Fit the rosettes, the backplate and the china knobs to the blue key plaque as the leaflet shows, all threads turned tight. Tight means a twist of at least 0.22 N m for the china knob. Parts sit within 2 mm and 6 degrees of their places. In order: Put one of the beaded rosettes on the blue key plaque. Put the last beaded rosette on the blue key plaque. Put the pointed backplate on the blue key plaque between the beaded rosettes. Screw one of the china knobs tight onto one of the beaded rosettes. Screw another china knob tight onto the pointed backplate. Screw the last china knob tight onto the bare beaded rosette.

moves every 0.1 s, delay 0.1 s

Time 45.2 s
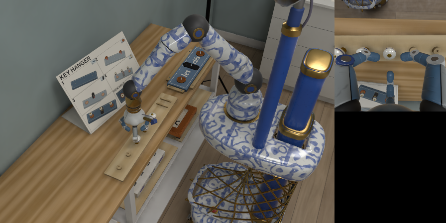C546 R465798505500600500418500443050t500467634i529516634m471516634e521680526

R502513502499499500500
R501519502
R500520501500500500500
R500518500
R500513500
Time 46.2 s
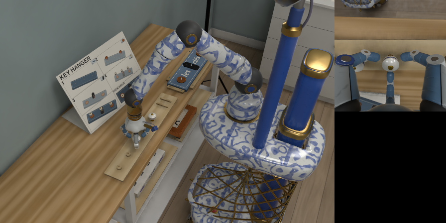C546 R465810505500600500418500442050t500467634i529516634m471516634e516686525

R501500500
hold
R500500500
Rt500502499i498499498m503499499
Rt500508499i493496498m507496499
Rt500506500i496498500m505497500
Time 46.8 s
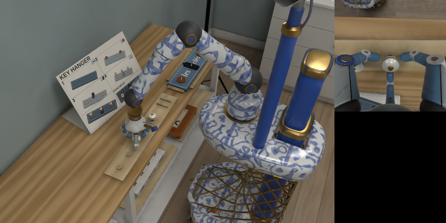C546 R466810505500600500418500442048t500468634i528516633m473516633e516686525

Rt500502498i497499498m503498498
Rt500505499i498499499m502499499
Rt500506500i495497500m505497500
Ri496498501m504498501
Rt500499500i500500501m501499500
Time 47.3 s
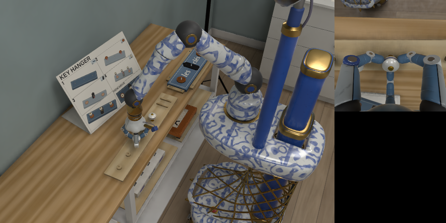C546 R466810505500600500418500442033t500477633i522513633m479512633e516686525

Rt500501498i497498498m503498498
Rt500504496i493496495m506496495
Rt500506496i491495494m508495494
Rm508496495
Rt500505498
Rm507497497
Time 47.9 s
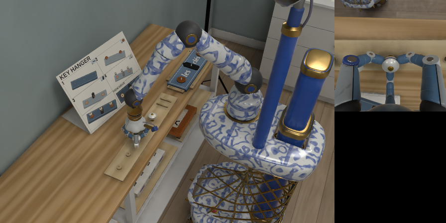C546 R466810505500600500418500442031t500477631i521512632m480511631e516686525

hold
R500498500
R500492500
R501484501
R502472502500496500500
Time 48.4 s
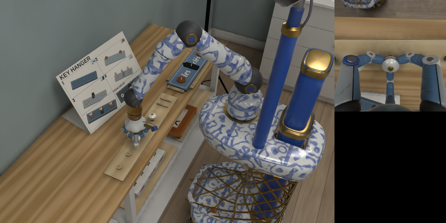C546 R465809505500600500418500442031t500477632i521512632m480511631e516686525

R503463505500492500500
R507463515500487500500
R513469526500483500500
R519480539500481500500
R523490548501481500500
